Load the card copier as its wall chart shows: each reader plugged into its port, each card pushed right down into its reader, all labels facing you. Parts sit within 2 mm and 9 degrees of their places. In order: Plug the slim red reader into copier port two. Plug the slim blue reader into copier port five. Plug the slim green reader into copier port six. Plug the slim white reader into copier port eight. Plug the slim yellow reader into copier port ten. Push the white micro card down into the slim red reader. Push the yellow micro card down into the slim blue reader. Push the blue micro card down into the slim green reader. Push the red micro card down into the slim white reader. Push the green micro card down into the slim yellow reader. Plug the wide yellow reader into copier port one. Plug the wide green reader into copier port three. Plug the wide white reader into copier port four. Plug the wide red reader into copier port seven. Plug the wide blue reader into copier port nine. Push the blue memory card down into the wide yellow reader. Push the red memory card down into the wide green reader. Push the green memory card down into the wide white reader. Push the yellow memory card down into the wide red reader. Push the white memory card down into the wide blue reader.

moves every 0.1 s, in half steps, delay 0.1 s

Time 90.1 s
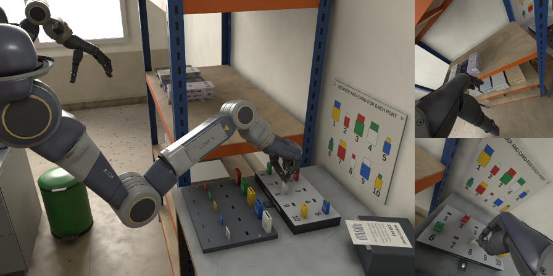C526 R548628451512599503599488512000t515541623i518552625m506545562r490542556l478542551e458610403 L405581529500600499414499448096t515512623i521394624m504394625r487393622l472396602e332588516

R500508498
R500506498
Rt503509497r499501500
hold
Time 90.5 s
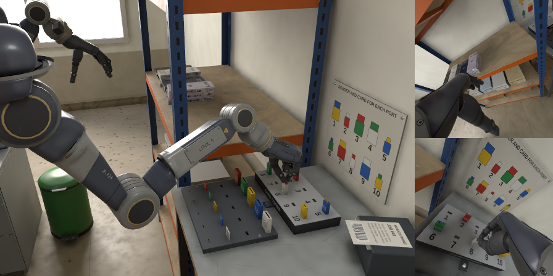C526 R548629451512599503599488512000t516541623i518552625m506545562r490542556l478542551e457611403 L405581529500600499414499448096t515512623i521394624m504394625r487393622l472396602e332588516

hold
R498502498t501505498i500495498
R498504498t499500500i500501500
Rt500499500i500502500
